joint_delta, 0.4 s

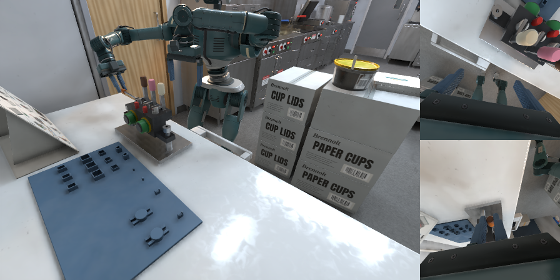R joints 80 59 -79 90 -70 68 132, 522 -235 135, 14 54 -83, -97 26 0, 16. L joints 107 25 -95 80 -75 95 -125, 515 111 234, 0 0 -100, 0 -100 0, 110. Torso joints 410. Base. Camera 1174 547 498, -74 -37 -56, -46 89 2

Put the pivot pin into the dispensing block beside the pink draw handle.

R499492500500497495507484 B500500500
